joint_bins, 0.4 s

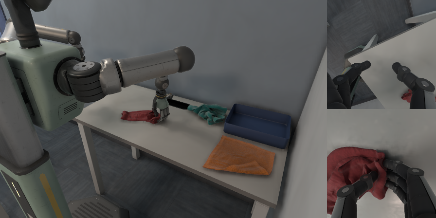R joints 96 36 -121 95 -56 5 -110, 547 -191 22, 3 11 -99, -19 -97 -12, 13, tips 0 -16 145, 23 12 147, 0 15 147, -23 12 147. L joints 114 56 -121 118 -75 6 -61, 456 303 135, 0 0 -100, 86 -51 0, 42, tips 0 31 145, 23 -103 129, 0 -29 147, -23 -103 129. Torso joints 680. Base. Camera -343 -773 726, 73 45 -52, 52 -85 -1

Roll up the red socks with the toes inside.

134 115 129 125 112 131 138 0 128 129 128 128 123 128 128 124 128 128 123 128 128 128 128 128 128 128 128 85 128 128 128 128 128 128 128 128 128 128 128 128 128 128 128 128
